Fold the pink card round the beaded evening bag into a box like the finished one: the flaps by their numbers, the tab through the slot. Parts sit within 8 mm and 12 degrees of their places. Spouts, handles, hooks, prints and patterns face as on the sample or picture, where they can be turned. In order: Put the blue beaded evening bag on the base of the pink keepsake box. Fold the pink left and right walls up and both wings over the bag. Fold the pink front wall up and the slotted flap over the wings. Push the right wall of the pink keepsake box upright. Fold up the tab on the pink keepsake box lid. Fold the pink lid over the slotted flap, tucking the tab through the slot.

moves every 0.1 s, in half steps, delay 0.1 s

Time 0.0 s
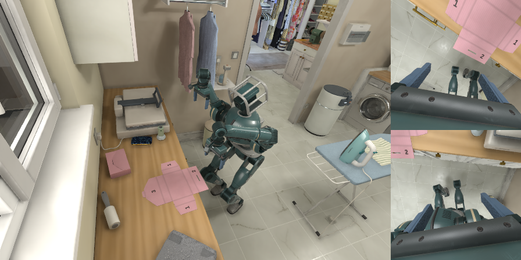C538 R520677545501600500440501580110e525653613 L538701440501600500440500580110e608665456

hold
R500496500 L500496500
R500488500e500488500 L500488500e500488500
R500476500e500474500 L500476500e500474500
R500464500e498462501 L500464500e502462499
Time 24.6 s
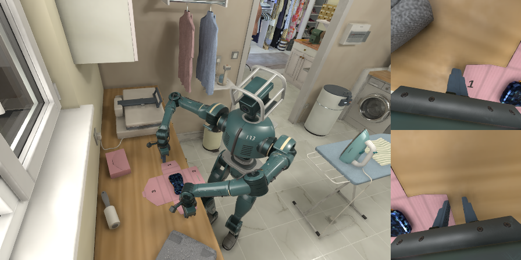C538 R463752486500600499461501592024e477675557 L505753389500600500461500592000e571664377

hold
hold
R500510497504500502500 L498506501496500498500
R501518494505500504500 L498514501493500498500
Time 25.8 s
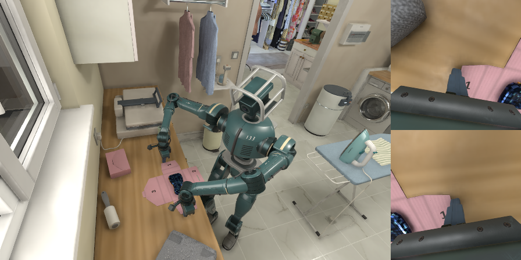C538 R465753484500600500461500592000e476675554 L504753392499600500461499592000e570663378

R505472489486500495500 L493472515514500505500
R505472486488498497500 L492474516514500505500
R507476482489498495500 L491476519512502506500
R509480481489500495500 L491482519511502505500
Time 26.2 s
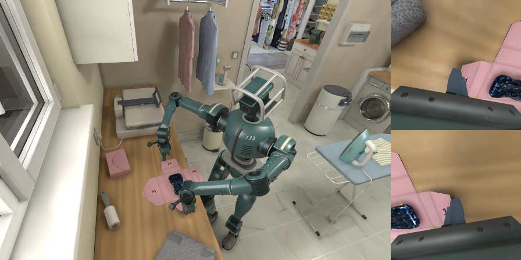C538 R465748482503600493461508592000e478675557 L503748393497600507461492592000e572662377

R507488485492500496500 L495490514507500502500
hold
hold
hold
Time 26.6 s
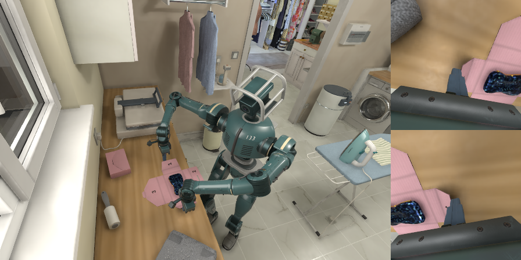C538 R466746480504599489462512592000e478675558 L502746395495599510461488592000e573662376

hold
R504496492497500500500 L499498506503500500500
R505490489494500499500 L500494503504500502500
R498486507492498496500 L507496482
R489484525491498494540 L516500464499500498500
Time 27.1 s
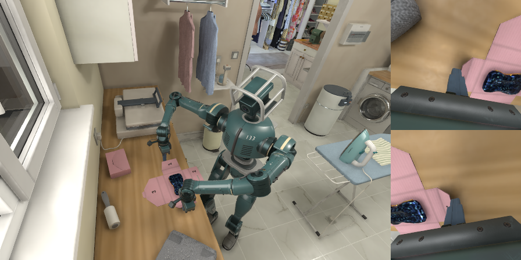C538 R466745479505599488462513592000e478675558 L502745395495599512461487591000e573662375

R490492510493500498540 L519506469495500496500
R497502480494500499540 L513512488493500498500
R503510460497500500540 L511518495493500498500
R505510459499500498540 L511520495493500498500
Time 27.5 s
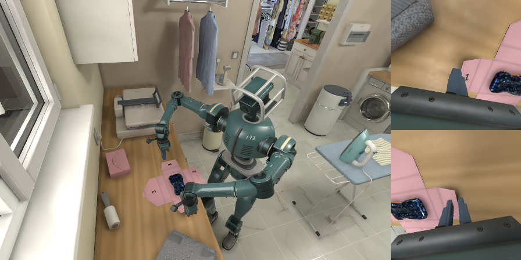C538 R465744480507598483462518590018e480676560 L505746390496599509461490592000e575662374

R505508459497500500540 L510518497492500496500
R504508462496500498540 L512516499492500496500
R504506475497500500540e486490478 L507510500e498498504
R501502492500500500540 Le500494503
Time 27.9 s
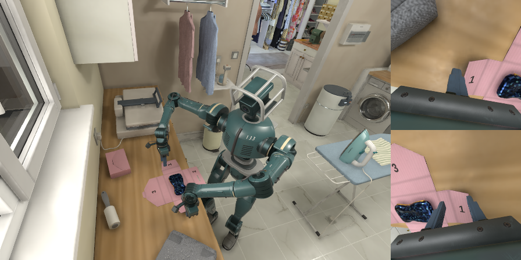C538 R466746472508598481462521590054e475675554 L507750389498600504461496592000e574662374

R499496498500500500540
R501500502499500498539
R500500500500500500500
hold
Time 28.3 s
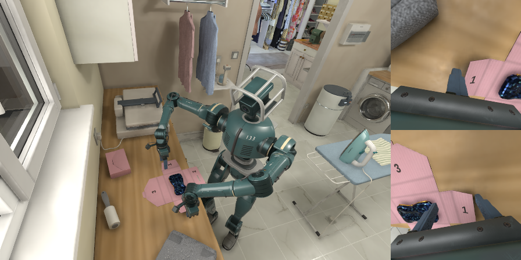C538 R466746470508598480462521590094e475674553 L508750389498600503461496592000e574661375

R500500500
R500502500 L500502500
R502518493 L498512504501500502500
R507536485 L496526508504500502500
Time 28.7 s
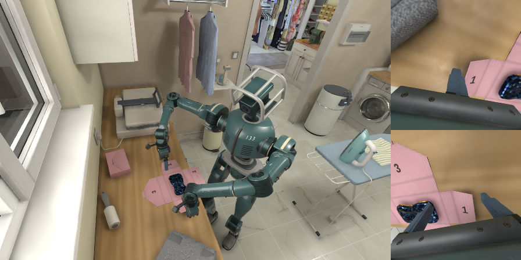C538 R466746470508598481462521590110e474674552 L508751389498600503461496592000e574662375

R507532482 L497524512
R505514484 L497512512
R504502485 L495502514
R504498485 L493500515
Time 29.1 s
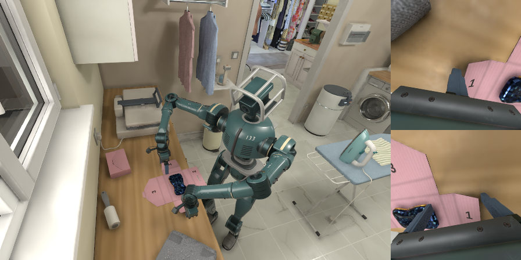C538 R467751467508598481462521590110e472673548 L507754391498600505461494592000e573664375

R503492488497500500500 L494496512503500500500
R504484492496500498500 L496490508507500502500
R507472485493500498500 L493480515516500508500
R509464478492500496500 L491470524525500511500
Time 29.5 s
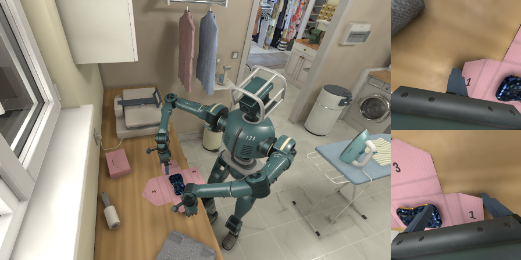C538 R468750465508598480462521590110e471673547 L506753393497600507461493592000e573664375

R511464467492500496500 L486464532525502511500
R510472460 L486464535519502509500
R512474459501500502500 L484464539511500505500
R513474461505500504500 L483466537
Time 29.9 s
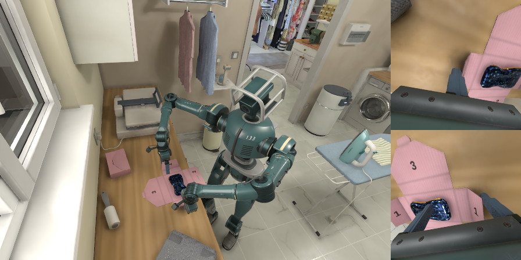C538 R469743460510597477463526589110e470672545 L504746399490597522463476590000e577665372

R516478461507500502500 L482474540504500502500
R516484461508500504500 L482480543508500504500e487490512
R516492461508500504500 L482490540515500507500
R516498461508500504500 L482496540522500509500
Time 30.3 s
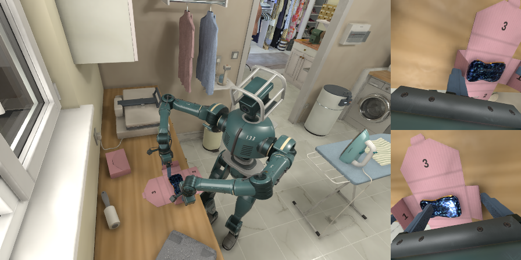C538 R472739452508598482462520590110e466668535 L500741407489596526463472588000e575662374

R517504463507500502500e489484444 L484506539527500510500
R516508464504500502500 L484510539529500513500
R514512465504500502500 L485510533532500514500
R514516468504500502500 L487510529533500515500
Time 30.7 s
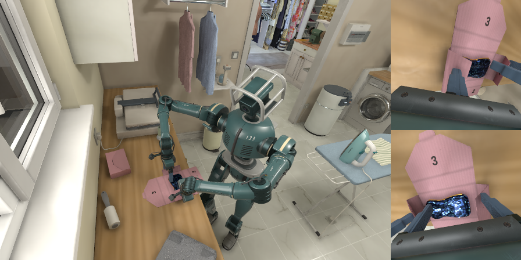C538 R476739443505599487462514591110e463665520 L497741417481587545466451581000e576672372

R511520472507500502500 L488510524533500515500
R509524478510500503500 L493512520532500514500
R505518486508500504500 L495510514522500509500
hold
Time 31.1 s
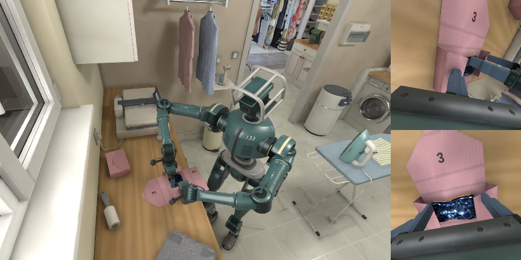C538 R478743438504600492462509592110e463665512 L494742422474574562472432568000e579682370

hold
L500502500500500500500
hold
hold
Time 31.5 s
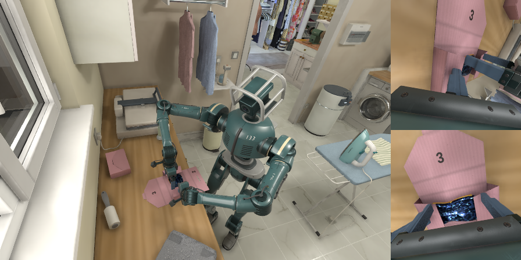C538 R478744437502600493461507592110e463665510 L494743422472571565473429565000e580685370

R502502496504498492500 L500502497503500500500
R502502493508496487500 L500502497506498501500
R503502490510496483500 L500502497507498502500
R506502491510496483500 L499502498508498504500
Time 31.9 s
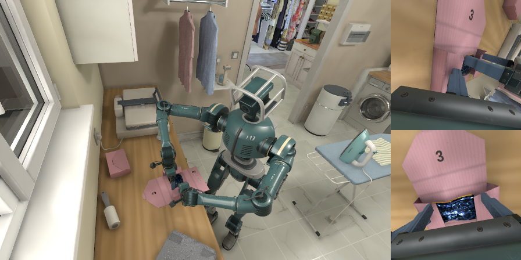C538 R479744437507600496460506592110e463666509 L494743422472569567473428564000e581686369

R505502489514496475500 L500502500508498504500
R506504488518496470500 L502502499507496502500
R505504489519498469500 L500500500504498502500
R504502492519498469500 L500500500
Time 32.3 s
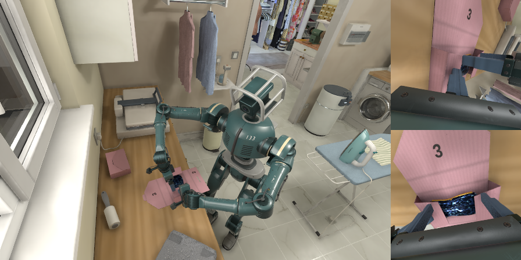C538 R480744434527596508459503591110e463670500 L494743422468564570474423559000e583689368

R501502494520500466500
R500502497519500469500 L502500499
R500502500511500482500 L508488504
R500500500 L522476509500498500530
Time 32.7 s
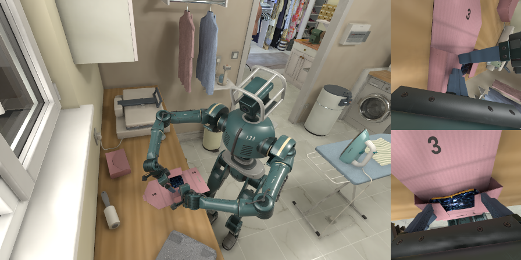C538 R480745433546587520459500591110e464674493 L494743422468564570474423558000e583689368

R500500500499500498500 L548476524503488498500e539468472
Re500494497 L572484537508478497500e560464463
L585492544511472495500e570462463
L588496545511472495500e563458471
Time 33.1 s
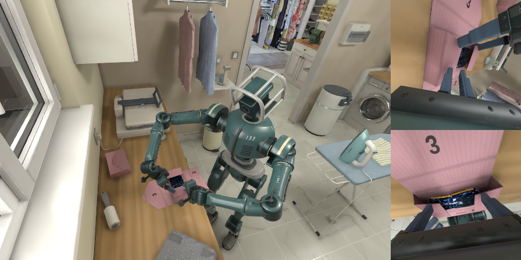C538 R480745434549585521459501591110e464674492 L503739426464563568468422555020e591683363

L588504545511472495500e543446481
L586508546511472495500e518424494
L586514549512474493500e481398514
L584518547514474495500e448396533
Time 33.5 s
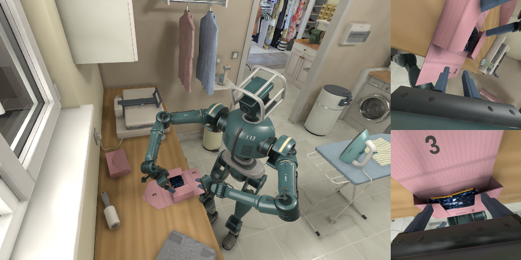C538 R480745433549585521459501591110e464674492 L522740435452560564455421541030e600671359

L585530542512472493500e437434539
L577546530510470493500e462510516
R500502500 L550570518506480495500e488576491
L523588508e507608482
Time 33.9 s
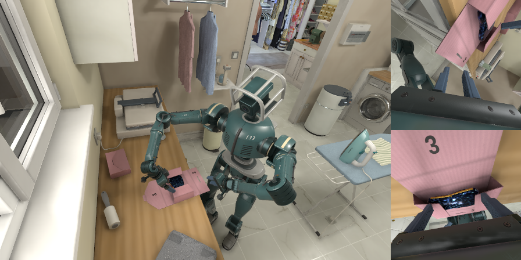C538 R480745434549585521459501591110e464674492 L539746443442557558445420524030e590659364

L502584499
L488566494
L476536488
L473510487
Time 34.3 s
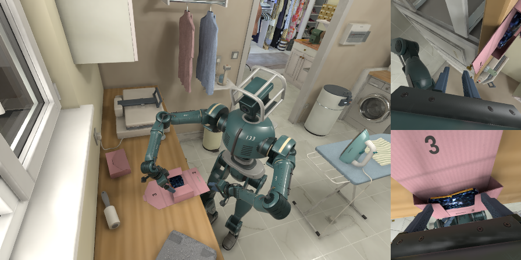C538 R480745434549585521459501591110e464674492 L541762444440557557443420521030e591678362

L478498491
hold
hold
hold
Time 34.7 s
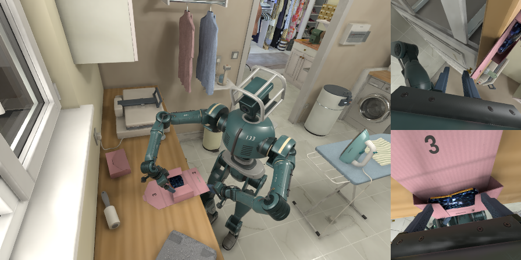C538 R480745434549585521459501591110e464674492 L537763442441557557443420521030e592679362

L515500507
L531494515
L532462516
L519426509
